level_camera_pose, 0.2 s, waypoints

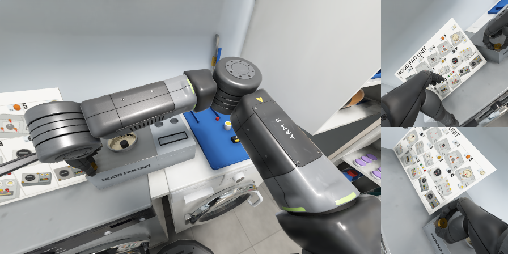R -264 335 189, 0 100 -1, -76 0 65, 23, tips 20 28 125, 24 66 126, 5 65 125, -10 43 56, -22 41 51. L -486 239 24, 0 100 0, 25 0 -97, 96, tips 15 12 123, 21 -106 124, 4 -106 125, -13 -107 122, -28 -104 102. Base. Head -20 35. Camera 443, 3 67 74, 100 -5 0
R434584297500600499424500565023t500500500i500500500m500500500r500500500l500500500 L378560256500600500525500403096t500500500i500500500m500500500r500500500l500500500 B500500500 E500500

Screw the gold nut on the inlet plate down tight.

R434584297500600499423500563029t496497500i500504499m501504499r500498508l500498505 L378560256500600500526500403096 E503500
